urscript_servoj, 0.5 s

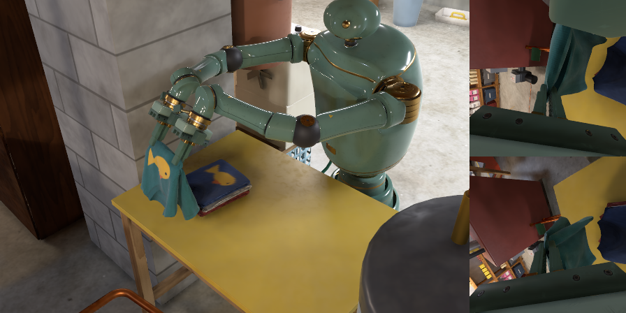R joints 103 13 -78 58 -140 79 101, 768 -81 253, 61 13 -78, -76 -18 -62, 7. L joints 100 2 -72 57 74 -103 6, 737 44 249, 60 14 -79, -77 -18 -62, 6. Torso joints 217. Base. Camera 1061 1206 1098, -33 -75 -58, -91 42 -3
servoj([1.7914, 0.2284, -1.3622, 1.0042, -2.4463, 1.3713, 1.7677]) # right
rq_move(239) # right
servoj([1.7371, 0.0307, -1.2633, 0.9881, 1.2974, -1.7948, 0.0988]) # left
rq_move(240) # left
set_torso([0.217])
set_base([0.000, 0.000, 0.0000])

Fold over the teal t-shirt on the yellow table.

servoj([1.7394, 0.3279, -1.3827, 1.2177, -2.5226, 1.3709, 1.8963]) # right
rq_move(244) # right
servoj([1.6804, 0.0808, -1.2955, 1.1618, 1.2738, -1.8559, 0.2349]) # left
rq_move(244) # left
set_base([0.000, 0.000, -0.0005])
